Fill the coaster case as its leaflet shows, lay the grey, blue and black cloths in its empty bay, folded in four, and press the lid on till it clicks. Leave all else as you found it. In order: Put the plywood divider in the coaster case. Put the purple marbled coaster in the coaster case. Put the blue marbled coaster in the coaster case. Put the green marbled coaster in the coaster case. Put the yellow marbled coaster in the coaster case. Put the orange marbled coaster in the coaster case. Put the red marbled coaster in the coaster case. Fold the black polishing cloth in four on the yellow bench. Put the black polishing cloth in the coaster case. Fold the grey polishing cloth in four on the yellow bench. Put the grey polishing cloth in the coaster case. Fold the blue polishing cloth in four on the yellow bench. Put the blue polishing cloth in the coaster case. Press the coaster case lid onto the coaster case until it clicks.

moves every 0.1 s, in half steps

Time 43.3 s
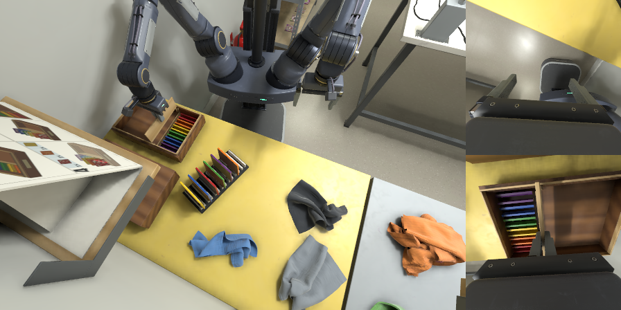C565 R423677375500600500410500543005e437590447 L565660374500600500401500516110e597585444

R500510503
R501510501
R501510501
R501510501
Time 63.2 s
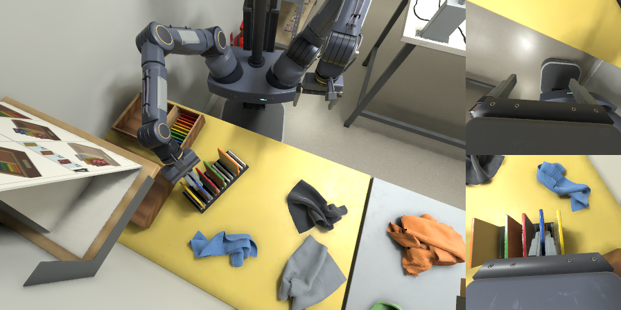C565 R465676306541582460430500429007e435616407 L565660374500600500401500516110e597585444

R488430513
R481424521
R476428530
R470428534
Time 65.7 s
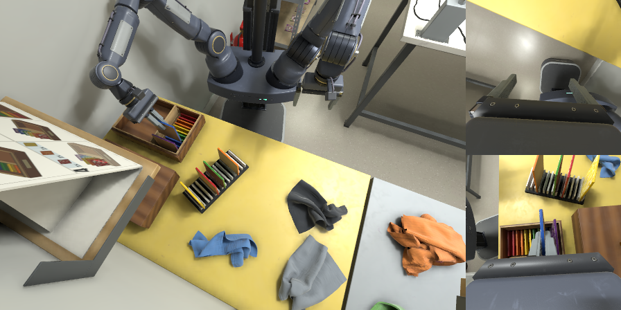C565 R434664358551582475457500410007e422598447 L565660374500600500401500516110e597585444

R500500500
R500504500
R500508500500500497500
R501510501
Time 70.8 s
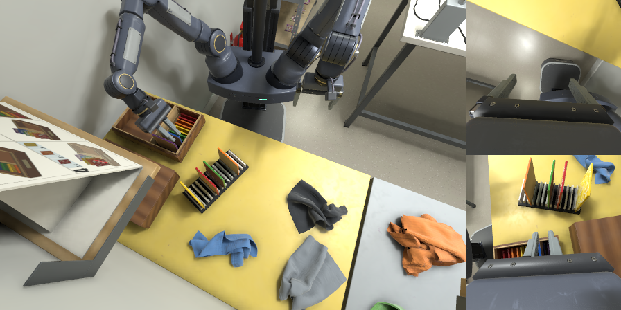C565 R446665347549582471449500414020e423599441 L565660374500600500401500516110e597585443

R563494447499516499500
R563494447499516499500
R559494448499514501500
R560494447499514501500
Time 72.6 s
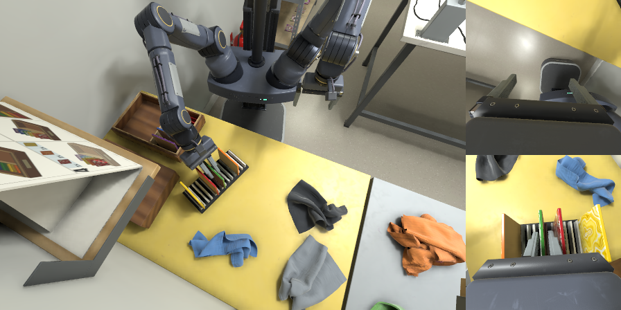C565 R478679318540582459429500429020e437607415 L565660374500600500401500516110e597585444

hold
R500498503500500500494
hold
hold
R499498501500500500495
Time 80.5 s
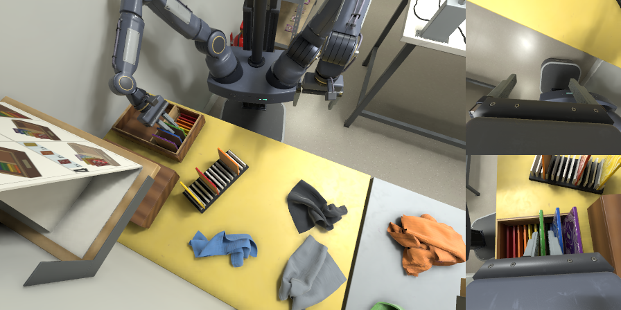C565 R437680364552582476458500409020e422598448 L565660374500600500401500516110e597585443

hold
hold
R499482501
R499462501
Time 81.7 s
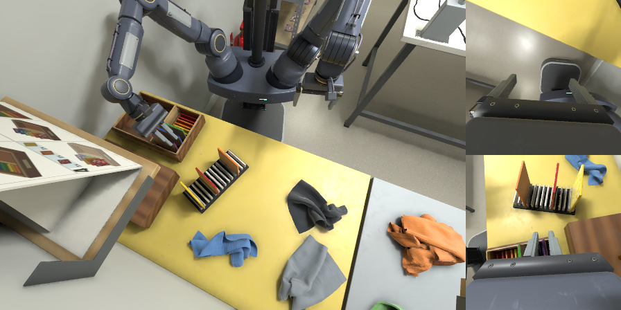C565 R443667342552579467446500416020e423601438 L565660374500600500401500516110e597585443

R522498418494516495500
R519496421496516496500
R520496417496516496500
R520498417497516495500
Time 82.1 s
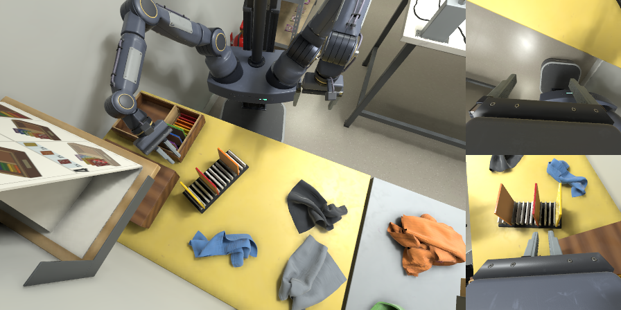C565 R447667325550576459437500422020e424606427 L565660374500600500401500516110e597585444

R522498418497514495500
R521498419496514496500
R524506428496512496500
R529520434497510497500
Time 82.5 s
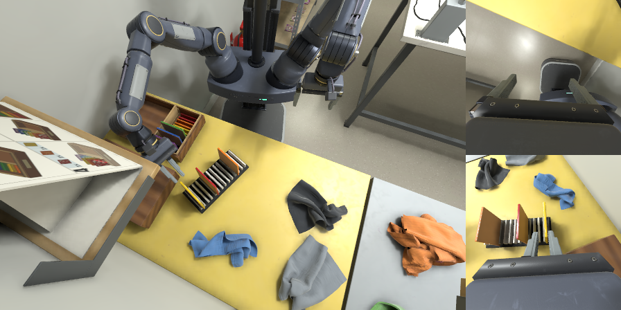C565 R451667310549574454431500428020e428613415 L565660374500600500401500516110e597585444

R535538445
R537550455497502500500
R529546470
R522536482
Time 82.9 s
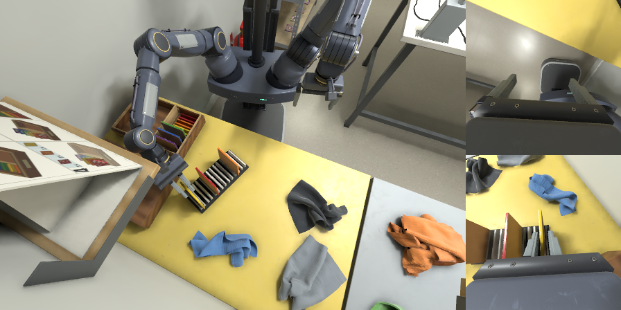C565 R458677300548573452429500429020e432620406 L565660374500600500401500516110e597585444

R511518491
R504506498
hold
hold
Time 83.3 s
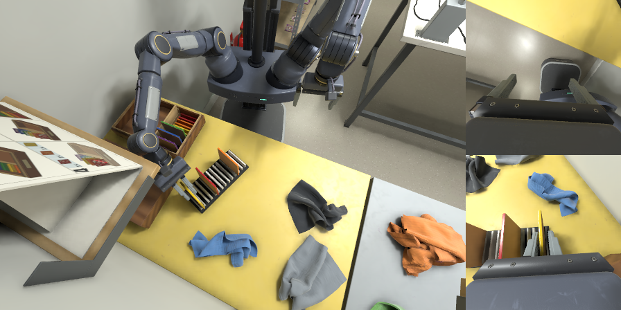C565 R459679299548573452429500429020e433622405 L565660374500600500401500516110e597585444

R502498504500500500494
hold
hold
R500498503500500500494
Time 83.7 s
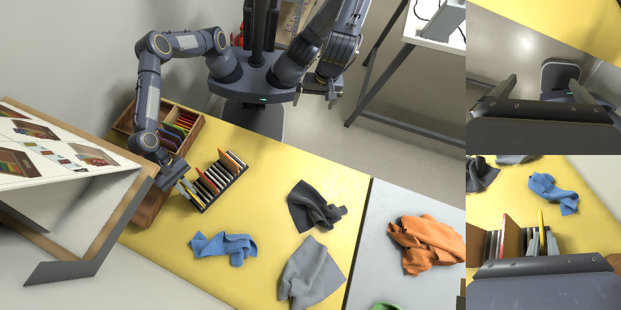C565 R459679299548573452429500429014e433622405 L565660374500600500401500516110e597585444

R500498503500500500495
hold
R501498501500500500497
hold
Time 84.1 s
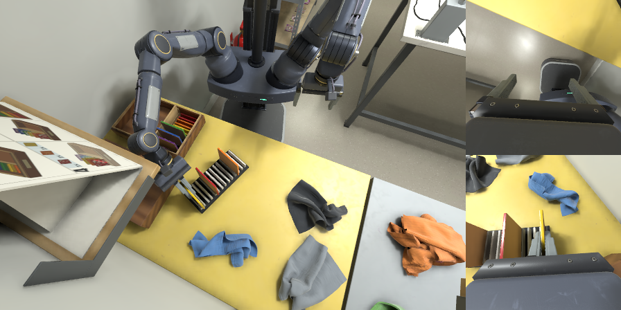C565 R459679300548573452429500429007e433622405 L565660374500600500401500516110e597585444

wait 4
R499480501
R499462501
R492440509
R483432519
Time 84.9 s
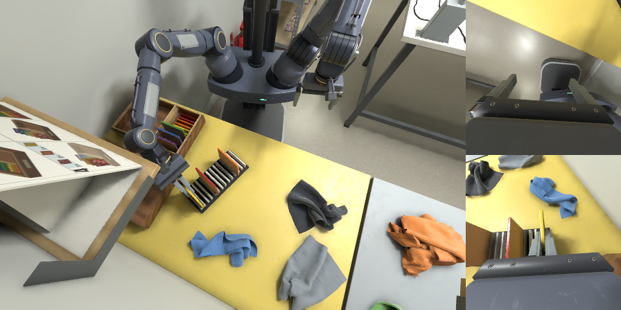C565 R459673300548573452430500429007e433620406 L565660374500600500401500516110e597585444

R471430530
R463434539
R453444550
R451454555
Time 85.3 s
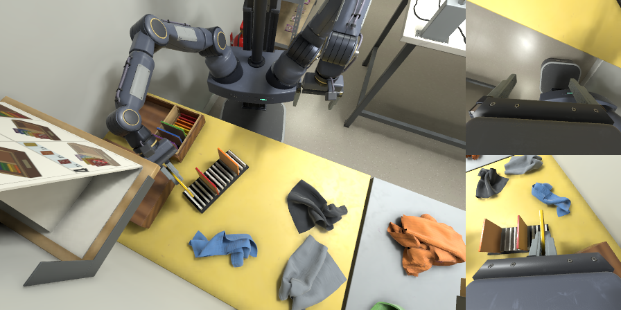C565 R452660307548573452429500429007e431613414 L565660374500600500401500516110e597585444

R451462558
R457468561
R467474570
R476478578
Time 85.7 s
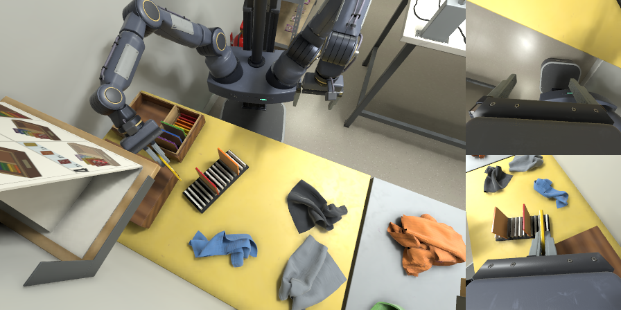C565 R442653320548573452429500429007e426606426 L565660374500600500401500516110e597585444

R484482582500498500500
R488488583500494500500
R495494587500486500500
R503496588500482500500
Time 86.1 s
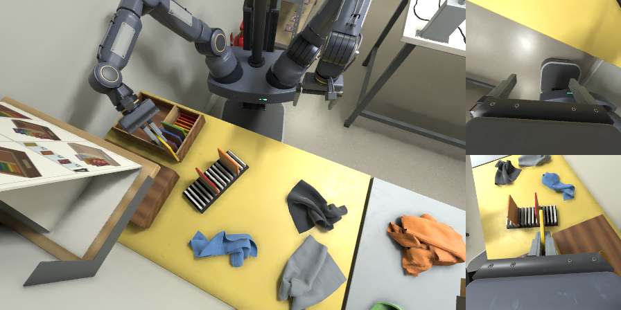C565 R440651337550573454432500426007e425598440 L565660374500600500401500516110e597585444

R505498588500478500500
R505498588500478500500
R504500589500478500500
R506498590500478500500
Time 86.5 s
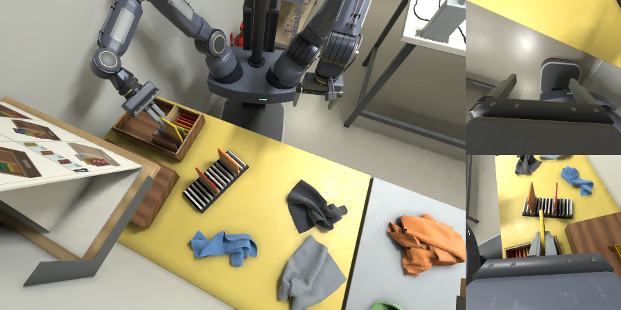C565 R440651355556573461444499417007e427594452 L565660374500600500401500516110e597585443

R505500588500478500500
R504504583500480500500
R502528558500486500500
R500554530501492499500
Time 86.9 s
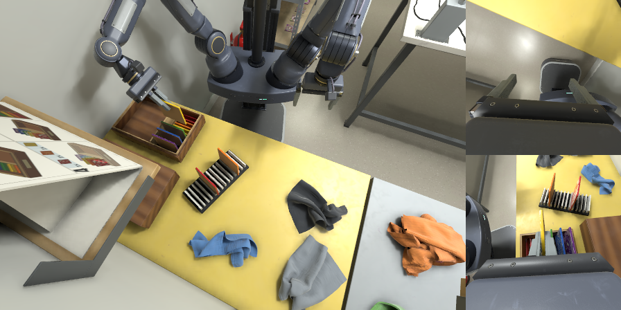C565 R441653371561573469455499410007e430590460 L565660374500600500401500516110e597585443

R501558508
R500546503
R503524503
R501508501
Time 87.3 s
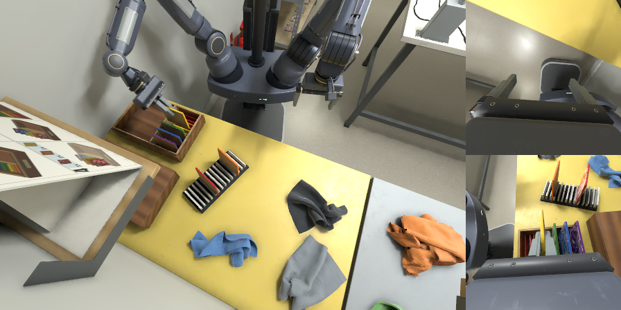C565 R441663371562573470457500410007e428592458 L565660374500600500401500516110e597585443

hold
hold
R499500501
R499504501500498503500
R497508503
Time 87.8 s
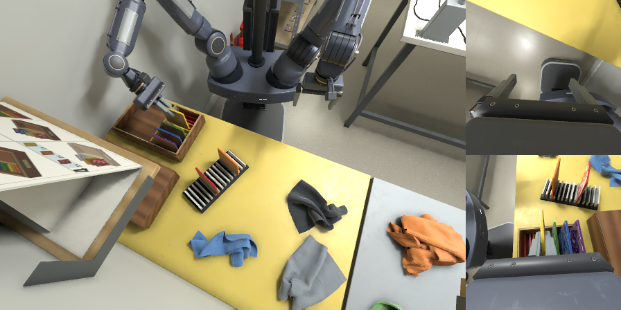C565 R441664371561573471457500410007e428592458 L565660374500600500401500516110e597585443

R500510503
R500510503
R501510501
R500510500
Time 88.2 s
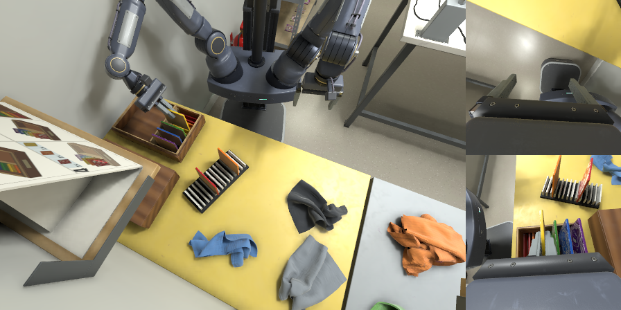C565 R441667372561573471457500410007e427593457 L565660374500600500401500516110e597585443

R499510501
R500510503
R501510501
R501510501
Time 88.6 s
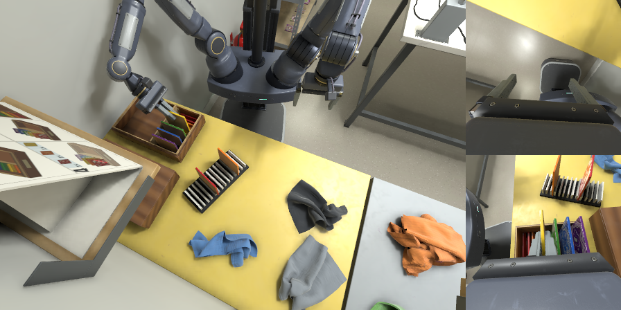C565 R441669372561573471457500410007e426593457 L565660374500600500401500516110e597585443

R500510503
R500510503
R501510501
R501510501
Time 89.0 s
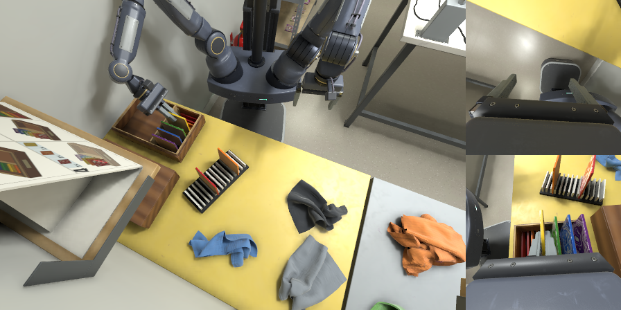C565 R441672371561573471457500410007e425594456 L565660374500600500401500516110e597585443

R500510503
R500510503
R501508501
R501510501
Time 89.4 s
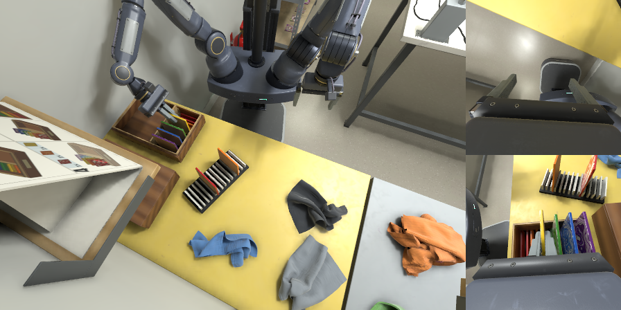C565 R441674372561573471457500410007e425594455 L565660374500600500401500516110e597585443

R501510501
R500510503
R499508501
R499510501
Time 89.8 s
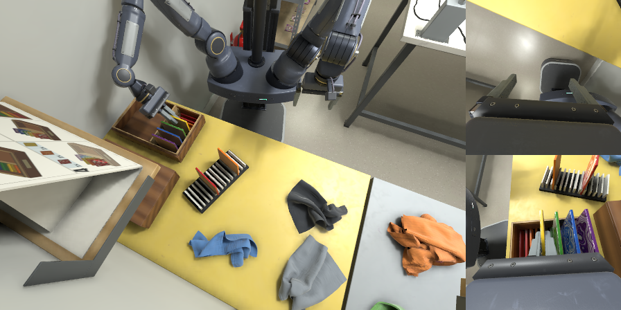C565 R441676372561573471457500410007e424595455 L565660374500600500401500516110e597585443

R501510501
R501510501
R501510501
R500510503
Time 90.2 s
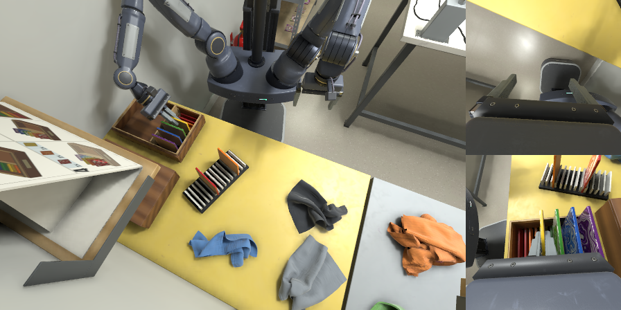C565 R441679372561573471457500410007e423596454 L565660374500600500401500516110e597585443

R500510503
R501506501
R501498501
hold
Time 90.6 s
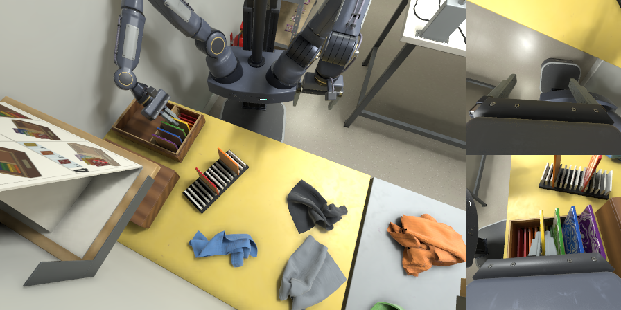C565 R441680372561573471457500410007e423596453 L565660374500600500401500516110e596585443

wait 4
R501498501500500500513
hold
hold
hold
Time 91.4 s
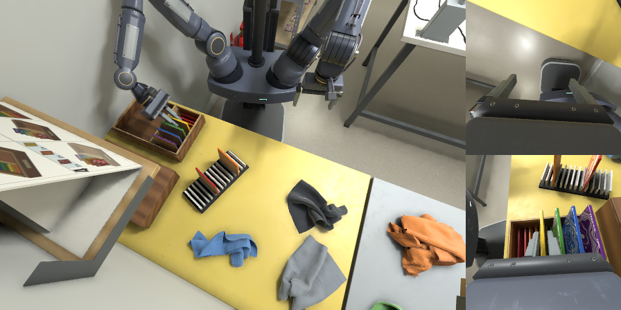C565 R441679372561573471457500410020e423596453 L565660374500600500401500516110e597585443

hold
hold
R500482500
R501464501
R501440501
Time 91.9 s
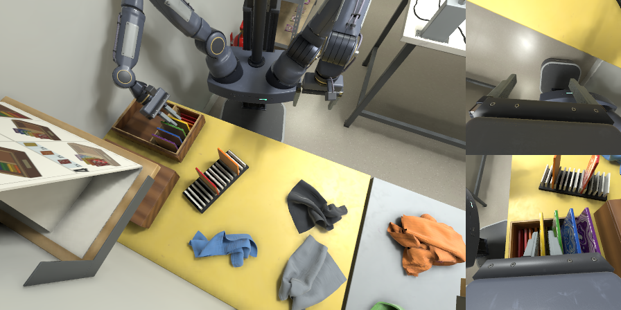C565 R441676371561573471457500410020e424595454 L565660374500600500401500516110e597585443

R506430500500502500500
R527448481500506500500
R550476461500510500500
R563496449500512500500
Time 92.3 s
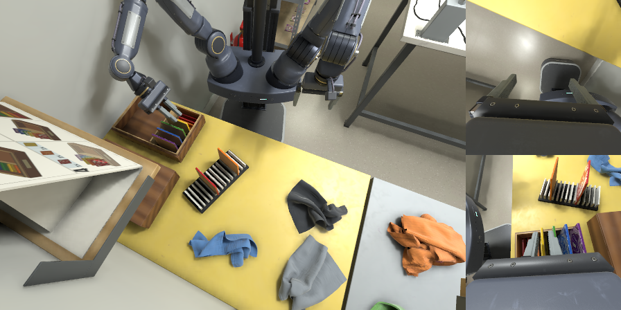C565 R446666367560574469454500411020e427592456 L565660374500600500401500516110e597585443

R565498448500514500500
R566498449499516499500
R565498451499516499500
R566498449500514500500
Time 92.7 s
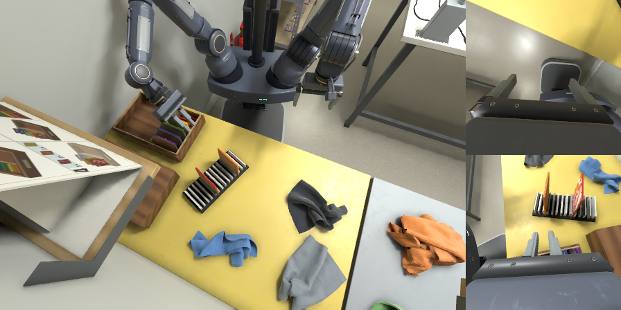C565 R459666357557573462445500417020e428593451 L565660374500600500401500516110e597585443

R565498448500514500500
R565496448499514499500
R561496450497514500500
R562496451499514501500
